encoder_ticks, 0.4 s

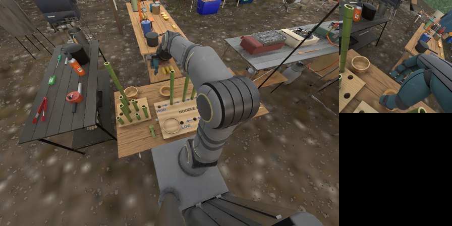R joints 11 1 12 103 20 40 -8, 512 68 423, -1 26 -97, 100 4 0, 40, tips 13 13 104, 18 65 105, 3 65 105. Torso joints 580. Base. Head -17 59. Camera 4 139 817, 50 -15 -85, -29 -96 0
2174,2060,2181,3218,2274,2505,1960,40,13,13,104,18,65,105,3,65,105,580,0,0,2048,1853,2717

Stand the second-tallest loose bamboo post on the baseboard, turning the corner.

2111,2045,2236,3210,2227,2495,2093,40,13,13,104,18,64,105,3,66,105,580,0,0,2048,1855,2717
